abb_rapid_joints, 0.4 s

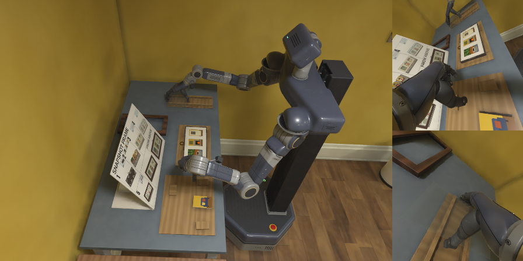R joints 63 49 -63 77 47 -63 -1, 574 -380 814, 1 6 -100, 100 0 1, 96, tips 15 -18 119, 21 111 121, 4 112 122, -13 110 121, -28 104 102. L joints 31 39 -14 91 53 -115 -60, 474 242 903, 0 0 -100, -36 93 -1, 39, tips 15 -10 125, 15 -84 126, 6 -44 74, -10 -41 66, -22 -39 59. Torso joints 536. Base. Camera 480 993 1951, -2 -70 -72, -100 -2 4
T_ROB_R: MoveAbsJ [63.1,48.7,-63.0,76.7,46.7,-62.8,-0.7], vmax, fine, tool0;
T_ROB_R: g_MoveTo 96.0;
T_ROB_R: Set_thumb [15.4,-17.8,119.4];
T_ROB_R: Set_index [20.8,110.9,121.3];
T_ROB_R: Set_middle [3.8,111.5,121.6];
T_ROB_R: Set_ring [-12.9,109.5,120.7];
T_ROB_R: Set_little [-28.3,103.8,102.3];
T_ROB_L: MoveAbsJ [31.4,38.8,-13.6,90.5,52.6,-115.3,-60.2], vmax, fine, tool0;
T_ROB_L: g_MoveTo 39.1;
T_ROB_L: Set_thumb [14.7,-9.8,124.5];
T_ROB_L: Set_index [15.1,-84.2,125.6];
T_ROB_L: Set_middle [6.2,-43.6,74.1];
T_ROB_L: Set_ring [-9.7,-40.5,65.8];
T_ROB_L: Set_little [-21.5,-39.2,59.5];
Set_torso [536.2];
Set_base [0.0,0.0,0.0];

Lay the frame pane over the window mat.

T_ROB_R: MoveAbsJ [62.8,49.5,-62.6,77.3,47.0,-64.1,-0.1], vmax, fine, tool0;
T_ROB_R: Set_thumb [15.2,-14.5,120.3];
T_ROB_R: Set_index [20.7,105.9,123.1];
T_ROB_R: Set_middle [3.9,110.2,122.1];
T_ROB_R: Set_ring [-12.9,107.1,121.7];
T_ROB_R: Set_little [-28.4,103.9,102.3];
T_ROB_L: MoveAbsJ [31.4,38.8,-13.6,90.6,52.6,-115.4,-60.2], vmax, fine, tool0;
T_ROB_L: Set_thumb [14.6,-10.5,124.5];
T_ROB_L: Set_index [15.1,-84.4,125.6];
T_ROB_L: Set_middle [6.2,-43.6,73.9];
T_ROB_L: Set_ring [-9.7,-40.5,65.9];
T_ROB_L: Set_little [-20.9,-39.3,59.1];
